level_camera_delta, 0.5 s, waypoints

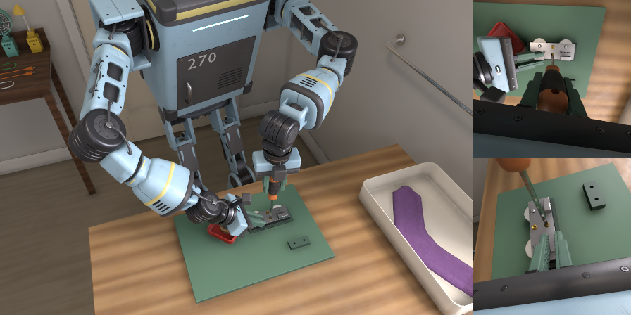R 57 896 618, 72 65 25, 32 1 -95, 10. L 90 759 631, 0 100 2, 99 0 13, 31. Base. Camera 942, -1 72 70, 100 1 0

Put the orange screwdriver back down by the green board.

R500500499500500500490 L501491499500491500469 B500500500
